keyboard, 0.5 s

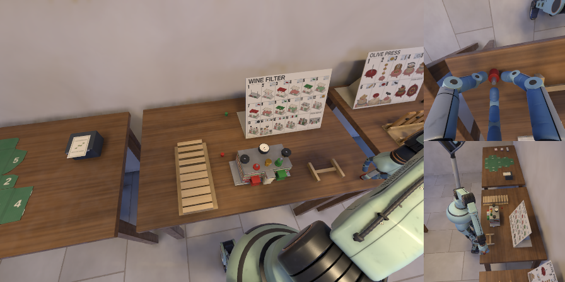R 684 714 304, 1 100 0, -87 1 50, 28, tips 0 -22 147, 19 11 147, -19 11 146. Base. Head -10 56. Camera 754, 0 83 56, 100 0 0

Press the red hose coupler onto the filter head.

> x18 thumb 0 10 0 index -8 -5 1 middle 7 -4 1
